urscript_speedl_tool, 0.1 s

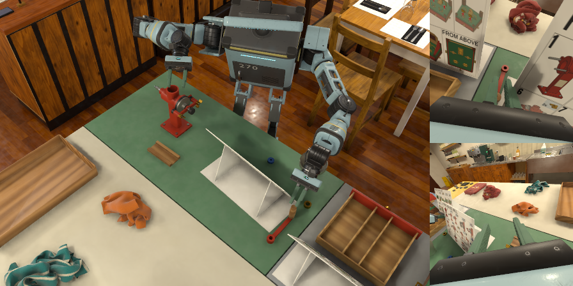R -161 1136 1281, -8 40 -91, -100 0 9, 50. L 309 1357 845, -44 63 -64, -83 0 56, 14. Base. Camera 1501, 0 76 65, 100 0 0

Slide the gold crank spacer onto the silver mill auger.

speedl(in_tool([0.000, 0.000, 0.000, 0.00, 0.00, 0.00]), a=5) # right
rq_move(140) # right
speedl(in_tool([-0.014, 0.100, -0.016, 0.00, 0.00, 0.00]), a=5) # left
rq_move(222) # left
set_base([0.000, 0.000, 0.00])
